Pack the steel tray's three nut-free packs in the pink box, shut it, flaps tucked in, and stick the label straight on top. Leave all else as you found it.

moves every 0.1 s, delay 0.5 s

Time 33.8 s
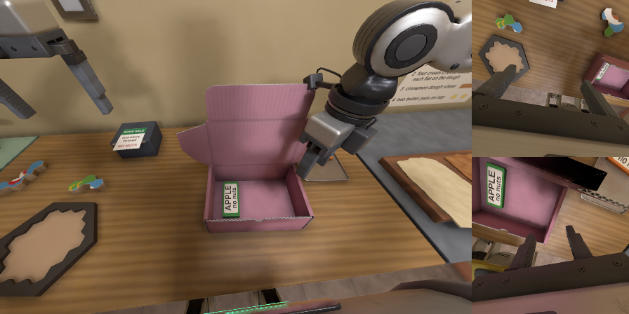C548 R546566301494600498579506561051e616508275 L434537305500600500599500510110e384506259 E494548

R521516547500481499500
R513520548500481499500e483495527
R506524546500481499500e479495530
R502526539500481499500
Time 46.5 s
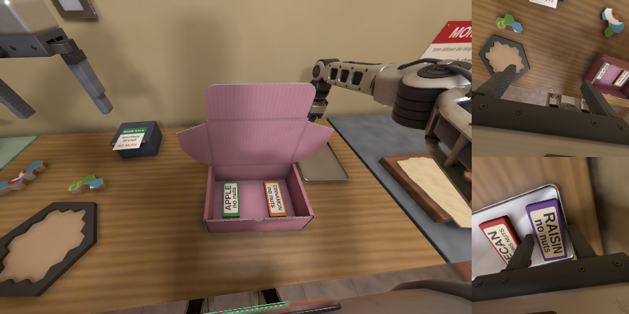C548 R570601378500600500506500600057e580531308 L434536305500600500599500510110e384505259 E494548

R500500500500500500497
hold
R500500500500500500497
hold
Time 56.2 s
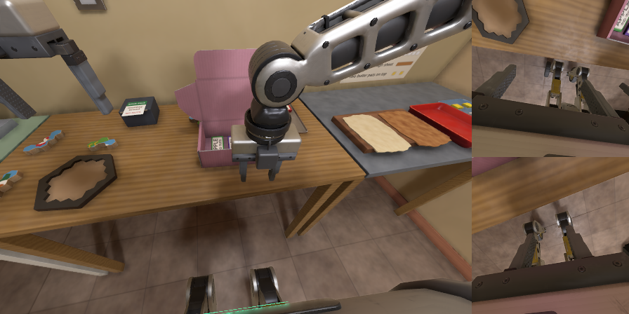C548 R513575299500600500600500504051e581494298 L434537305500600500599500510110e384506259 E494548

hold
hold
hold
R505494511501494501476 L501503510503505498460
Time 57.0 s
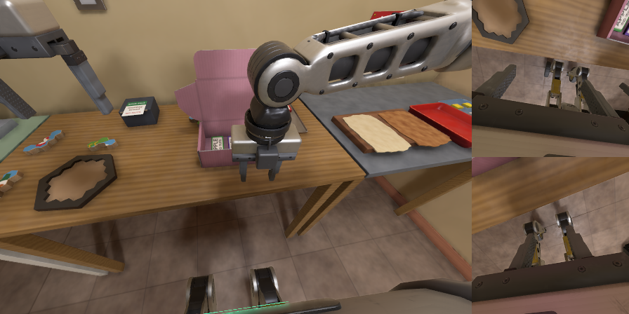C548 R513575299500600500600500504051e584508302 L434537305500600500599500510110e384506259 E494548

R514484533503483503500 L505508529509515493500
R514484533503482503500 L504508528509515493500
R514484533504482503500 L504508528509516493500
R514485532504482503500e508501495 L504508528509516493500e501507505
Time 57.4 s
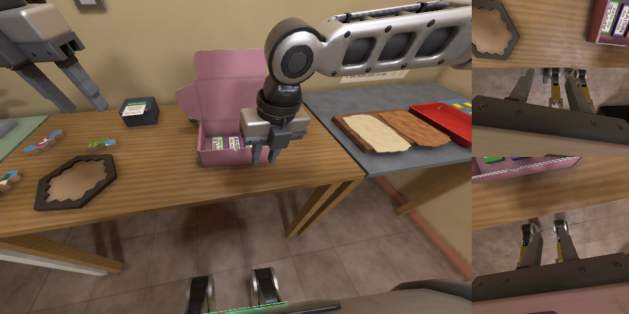C548 R519569311495600504597504525027e593509299 L435540315510599509599491491030e383509260 E494548

R513485532503482503500e505499496 L504508527509515493500
R513485532503482504500 L504507526509515493500
R512486532504482504500 L504507526509516494500
R513487532504483503500 L505507526509516494500
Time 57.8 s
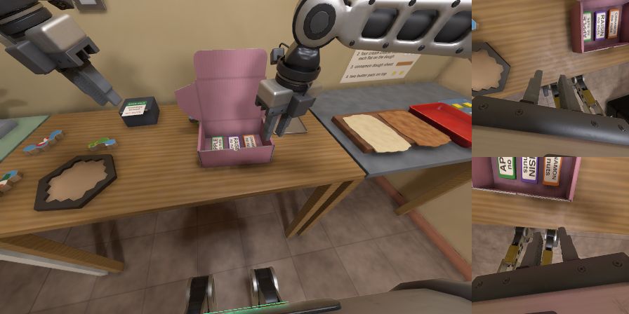C548 R525561325489599507587506550027e598511296 L437544328524595518593484466028e383514263 E494548

R512487531504483503500 L505507525509515493500
R511487531504482504500 L504506523509515493500
R511488531503482504500 L504506523509516493500
R511489531503483504500 L504506522508516494500
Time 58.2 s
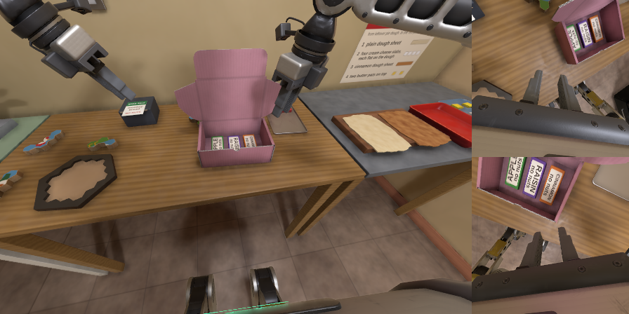C548 R531555340481598507569508572027e600512295 L439547340538590523580481443028e385518266 E494548

R510490530504483504500 L504506522508515494500
R509490529504482505500 L504505520509515493500
R509491528503482504500 L504506518509516493500
R507494525503483504500 L505506516509516494500
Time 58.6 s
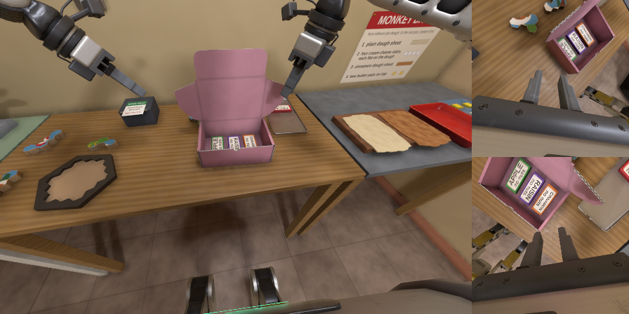C548 R536549354474596506548508588027e597513298 L441550350553581523562482423028e388523272 E494548

R505497521504483504500 L506505514509516494500
R503500516504483505500 L507505510509515494500
R500503511503484504500 L509507507508515494500
R495512505503488503500 L514511505506511495500e515504510
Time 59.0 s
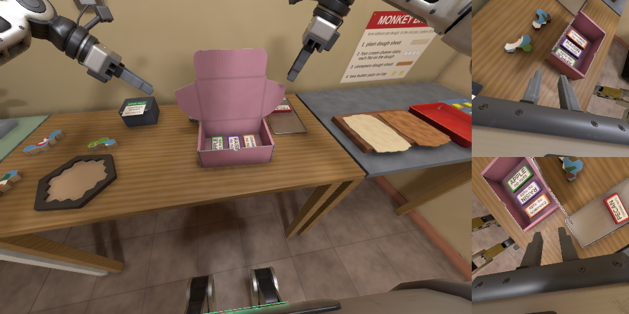C548 R540545366466594502522506597027e588514303 L443552359566573519540487409028e394528279 E494548

R492518501502493502500 L518512503504507497500e510504506
R495513500501497501500 L512508501
R498504500
hold
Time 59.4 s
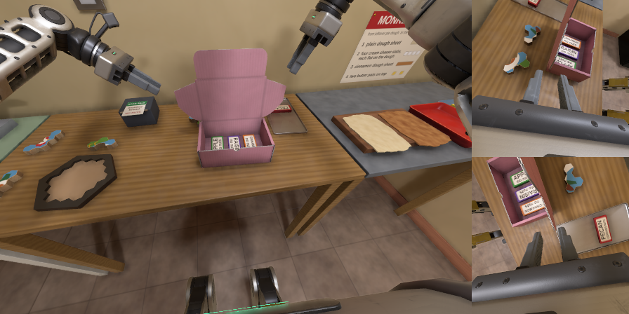C548 R542544373459591497497502600027e577514307 L446555364576564511517497401028e403532287 E494548

hold
hold
hold
hold
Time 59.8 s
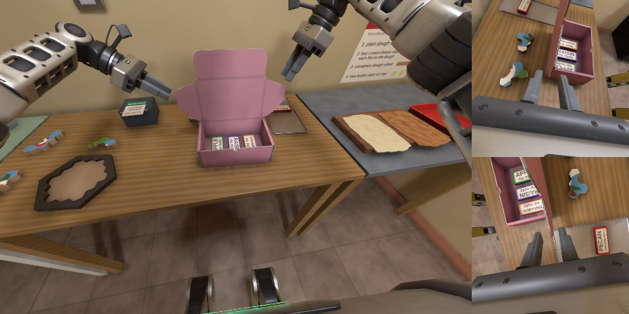C548 R539550374458591496490500599027e577517308 L451559365578561508510500401028e406533289 E494548

R500500501 L499500501
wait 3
R496508501 L508506501
R492517502 L516512503
R491521502500499500500e499507502 L518514504
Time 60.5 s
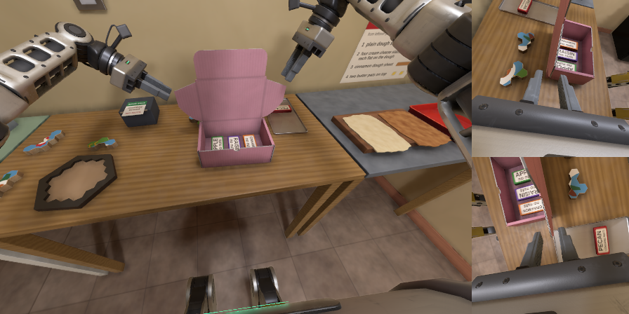C548 R539550374458591496490500599027e577517308 L451559365578562508510500401028e406533289 E494548

R492520500 L517512503
R492515499500500500500 L514511501
R494512499 L510508501
R497507500 L506505501
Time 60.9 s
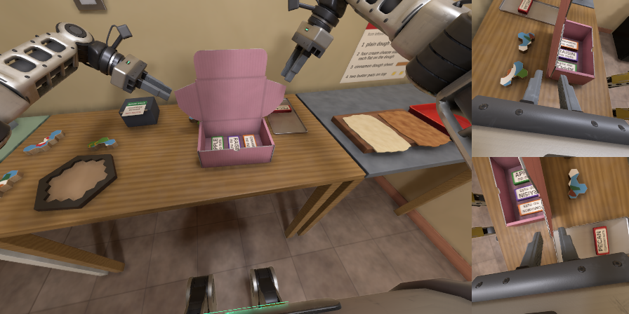C548 R538552374458591496490500599027e577519308 L453560365578562508510500401028e407534289 E494548

L502502500
hold
hold
R500500500500500500472 L500500500500500500472
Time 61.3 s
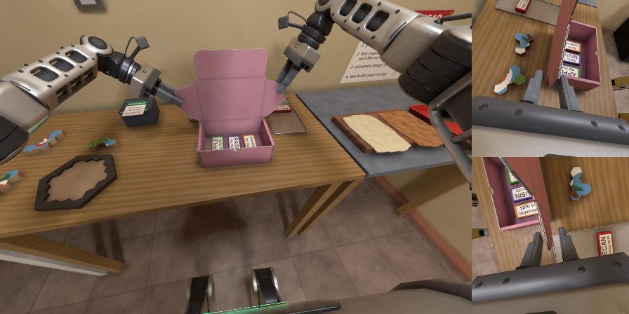C548 R535560374458591495489500599027e577522308 L460565366578562508510500401028e409537290 E494548

hold
hold
R500500500
hold
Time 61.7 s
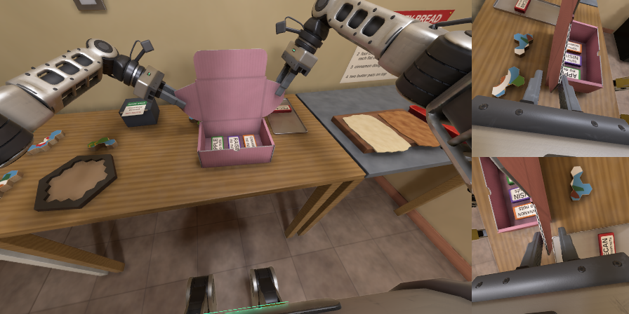C548 R534561374458591495489500599027e577522308 L461566366578562508510500401028e409537290 E494548

hold
L500500500500499500500
R500500499500503500500 L500500499500497500500
R500500498500506500500 L500500498500494500500
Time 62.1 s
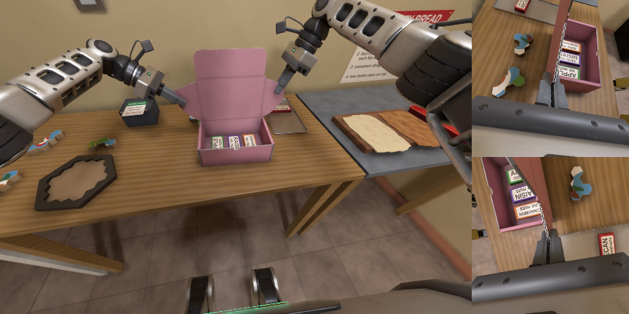C548 R534561374458591495489500599002e577522308 L461566366578562508510500401002e409537290 E494548

R500500497500508500500 L500500497500492500500
R500500497500510500500 L500500496500491500500
R500500496500513500500 L501500495500488500500
R500500494500515500500 L502500494500485500500
R499500493500516500500e519496491 L502500494500483500500e478495481
R499500494500517500500 L502500494500483500500
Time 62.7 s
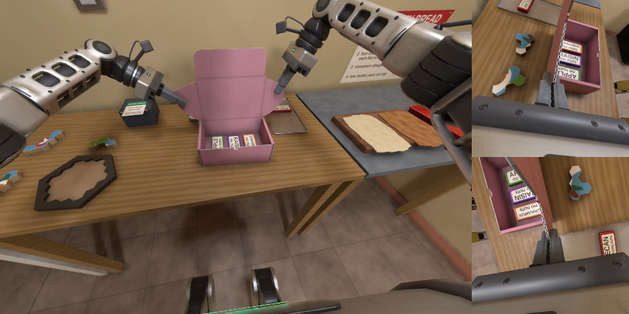C548 R534561374458591497494500600002e580523308 L461566366578562512515500401002e406538288 E494548

R498500495499517500500 L503500494499484500500
R498500495499517500500 L503500494499484500500
R498500495500517500500 L504500495499483500500
R498500494500516500500 L504500495499483500500
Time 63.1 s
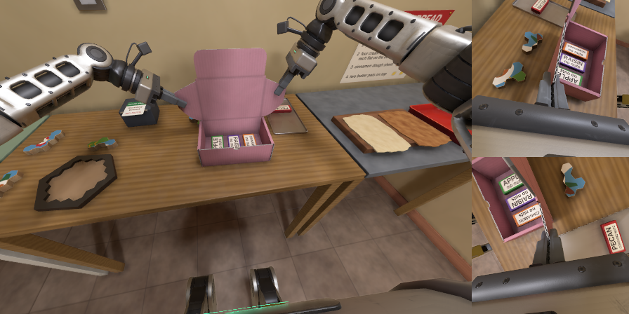C548 R534561372458591507515500599002e590522303 L461566364573561529536500407002e395538279 E494548

R497500495500516500500 L504500495499484500500
R497500495500517500500 L505500495499484500500
R497500496499517500500e503491496 L505500496499483500500e502488501
R496500496499517500500e501492498 L506501496499483500500e505491503
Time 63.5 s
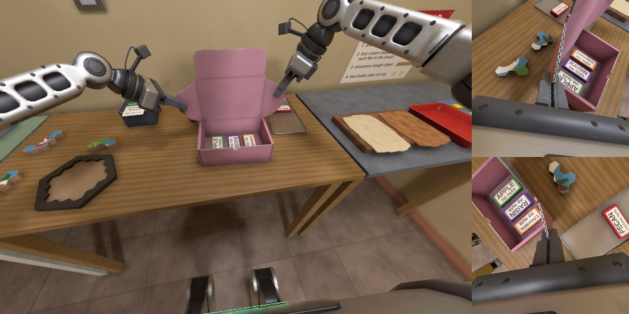C548 R533561369461591517540500592002e595521300 L463566361564561546559500419002e389535274 E494548

R496500496500517500500e500494499 L506501497499484500500
R496500496500516500500 L506501497499484500500
R495500496500516500500 L506501497499484500500
R495500497500517500500 L506501498499483500500
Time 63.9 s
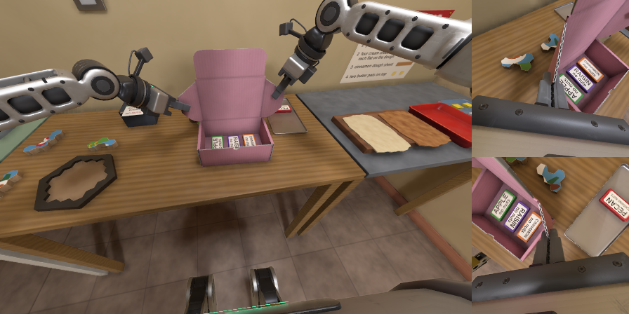C548 R532561367467590526562500579002e598519298 L465566359550561561577500436002e388530273 E494548

R495500497500517500500 L506501499499483500500
R495500497500516500500 L506501499499484500500
R495500498500516500500 L506501499499484500500
R494500498500516500500 L506501499499484500500
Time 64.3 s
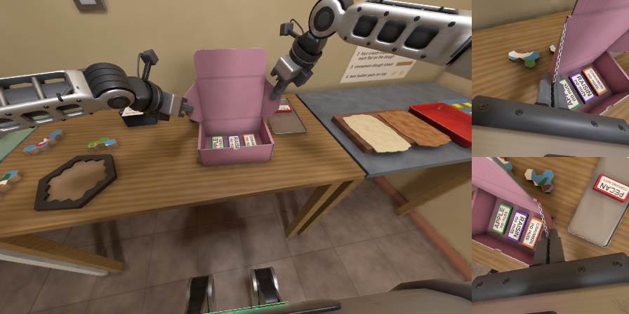C548 R530561365474591534579500561002e597517298 L467566357533561572591500458002e391530276 E494548

R495500498501516500500 L506501499501485500500e521498517
R495501497503515501500 L506502498502486500500
R496502495504513501500 L506502497504487500500
R497502494506511501500e499494499 L505503496506489500500
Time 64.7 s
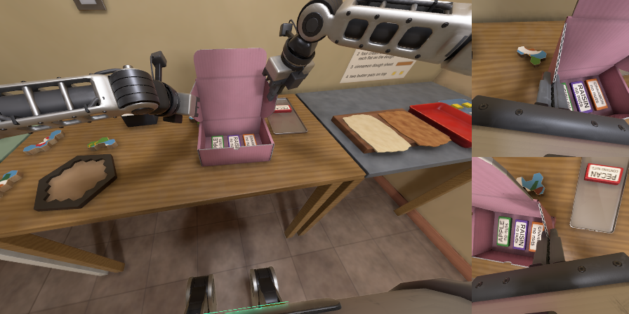C548 R528561364483590539592500539002e594515299 L470566356514561578598500482002e398531283 E494548

R498504493509508502500 L504505495508492500500
R499505492511506502500 L502506494510495500500
R500506491512504502500 L502507493512497501500
R501507490514502502500 L501508493513498501500
